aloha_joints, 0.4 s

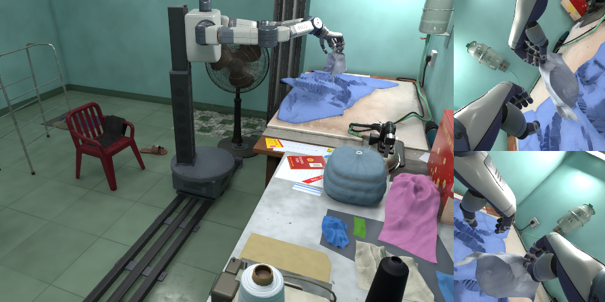R joints 91 19 -86 60 -124 42 -151, 813 -66 1051, 40 0 -91, 84 40 37, 0, tips 16 43 122, 20 57 125, 4 54 124, -12 51 122, -28 52 109. L joints 80 18 -66 59 57 -47 -1, 803 64 1022, 39 1 -92, -74 60 -31, 39, tips 15 -20 124, 21 -74 126, 4 -74 125, -13 -75 121, -28 -77 109. Torso joints 661. Base. Camera 310 -2111 1484, -6 88 -47, 100 6 0
[1.390, 0.308, -1.145, 1.034, 0.988, -0.826, -0.015, 0.41, 0.015, -0.020, 0.124, 0.021, -0.074, 0.126, 0.004, -0.074, 0.125, -0.013, -0.075, 0.121, -0.028, -0.077, 0.109, 1.593, 0.336, -1.504, 1.056, -2.169, 0.739, -2.644, 0.00, 0.016, 0.043, 0.122, 0.020, 0.057, 0.125, 0.004, 0.054, 0.124, -0.012, 0.051, 0.122, -0.028, 0.052, 0.109, 0.661, 0.000, 0.000, 0.000]

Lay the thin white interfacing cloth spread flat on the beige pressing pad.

[1.390, 0.309, -1.145, 1.040, 0.986, -0.829, -0.011, 0.41, 0.015, -0.020, 0.125, 0.021, -0.074, 0.126, 0.004, -0.074, 0.125, -0.013, -0.075, 0.121, -0.028, -0.077, 0.109, 1.594, 0.342, -1.503, 1.065, -2.171, 0.740, -2.640, 0.00, 0.017, 0.056, 0.116, 0.020, 0.046, 0.121, 0.004, 0.049, 0.122, -0.012, 0.050, 0.122, -0.028, 0.052, 0.109, 0.661, 0.014, 0.040, 0.023]
